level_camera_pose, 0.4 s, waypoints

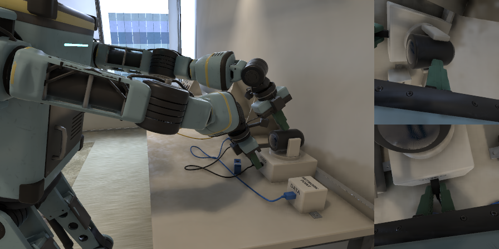R 232 376 712, 49 86 11, 19 2 -98, 15. L 318 247 727, 54 84 2, 82 -53 23, 0. Base. Camera 417, 0 31 95, 100 1 0
R558594428549586511519502402015 L579562432554584502582447523000 B500500500

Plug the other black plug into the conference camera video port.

R558594428549586511519502402032 L580564432553584502582448522000
